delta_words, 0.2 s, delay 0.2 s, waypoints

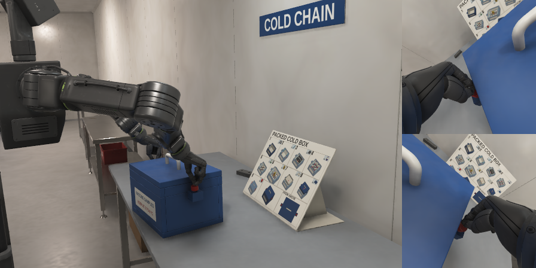R -34 384 1201, -1 100 4, 90 -1 43, 0, tips 12 38 103, 18 38 104, 4 39 103, -8 36 47, -19 35 43. L -200 386 1493, 4 100 -1, -84 2 -55, 0, tips 12 -37 101, 21 -40 105, 3 -38 103, -8 -35 51, -18 -34 46. Base. Camera 563, -1 18 98, 100 4 0

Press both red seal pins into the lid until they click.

R right 3 down 13 away 2 tipnear 1t505525486i498490494m500490494r500499501l500500501 L right 1 down 11 away 5 tipleft 1t499500501i501497501m500496502r500501500l501500500 B500500500
